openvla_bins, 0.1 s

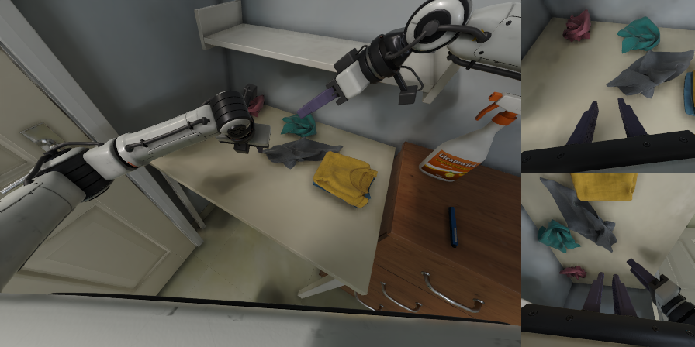R 120 -169 464, -48 16 86, -64 61 -47, 19. L -27 -84 571, 10 10 99, 98 14 -12, 44. Base. Head 3 52. Camera 1309, 0 -62 -78

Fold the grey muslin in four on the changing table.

130 135 132 124 124 116 46 130 126 134 123 126 126 87 128 128 128 128 128
